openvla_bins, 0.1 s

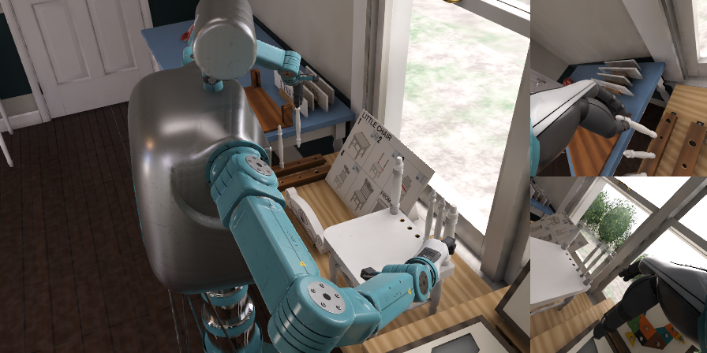R 353 200 1133, 33 52 79, 54 -79 29, 96, tips 15 -12 123, 21 106 124, 4 106 125. L 115 -261 1905, 7 80 59, -10 60 -80, 7, tips 15 -35 124, 24 -55 125, 6 -58 125. Base. Camera 1216, -7 -80 -59

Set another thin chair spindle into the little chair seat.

128 128 128 128 128 128 255 128 128 128 128 128 128 128 128 128 132 123 110 129 133 132 0 128 128 128 128 128 128 128 128 128 128 128 128
